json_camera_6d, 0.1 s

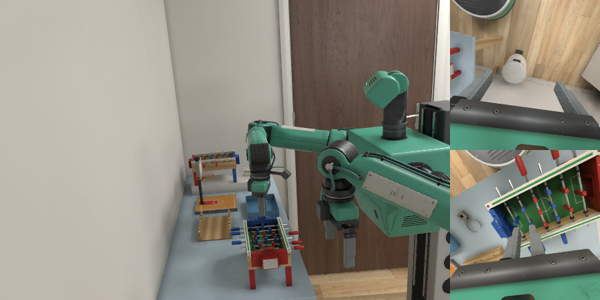R 131 212 1352, 8 96 28, -25 30 -92, 16. L 257 219 874, 9 95 28, 7 28 -96, 110. Base. Camera 1550, -9 -96 -28
{"right": {"position": [0.131, 0.212, 1.352], "rotation": [0.965, -0.006, -0.262, -0.248, 0.295, -0.923], "gripper": 0.016}, "left": {"position": [0.257, 0.219, 0.874], "rotation": [0.993, -0.110, 0.043, 0.072, 0.278, -0.958], "gripper": 0.110}, "base": [0.000, 0.000, 0.000]}

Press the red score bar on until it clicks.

{"right": {"position": [0.134, 0.225, 1.378], "rotation": [0.996, -0.070, -0.063, -0.040, 0.289, -0.956], "gripper": 0.016}, "left": {"position": [0.257, 0.218, 0.875], "rotation": [0.993, -0.109, 0.043, 0.072, 0.276, -0.958], "gripper": 0.110}, "base": [0.000, 0.000, 0.000]}
